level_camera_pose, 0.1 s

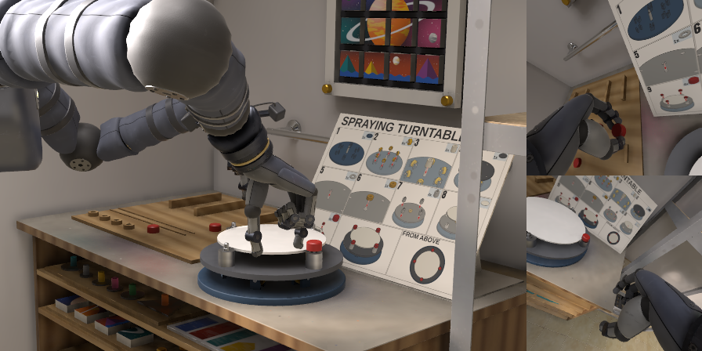R 25 310 1146, 0 100 0, 82 0 57, 36, tips 15 12 124, 15 81 125, 6 43 75, -10 40 66, -22 39 59. L -24 340 1643, 0 100 0, -35 0 -94, 19, tips 15 -28 124, 24 -62 126, 6 -61 125, -9 -41 57, -21 -40 52. Base. Camera 461, 0 18 98, 100 -1 0
R506577536500600500582500557036t500500500i500500500m500500500r500500500l500500500 L494585661500600500465500406019t500500500i500500500m500500500r500500500l500500500 B500500500

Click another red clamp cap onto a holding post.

R506577536500600500582500558036 L503585652500600500453500412004t501488497i499506498m500505498r499499499l500499499
